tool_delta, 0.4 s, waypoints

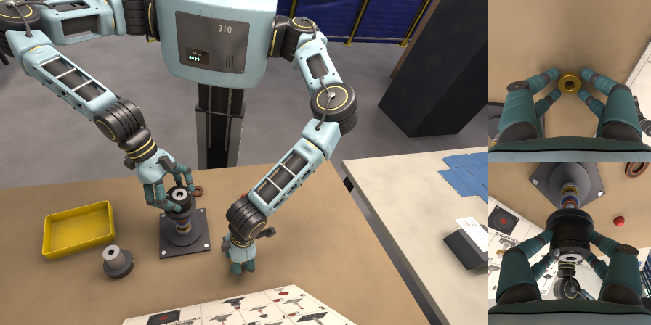R -105 511 346, 47 86 -19, 38 0 93, 45, tips 19 -30 130, 19 31 131, -19 30 131, -19 -30 131. L 56 678 267, 0 100 0, 34 0 -94, 29, tips 19 23 130, 19 -22 130, -19 -22 130, -19 21 130. Base. Camera 1544, 8 73 68, 99 -11 0

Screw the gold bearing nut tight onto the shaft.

R528501548500500500486t499525491i502461484m502461482r502538483 L500500500500500500509t500503502i500495502m500494502r500506502 B500500500
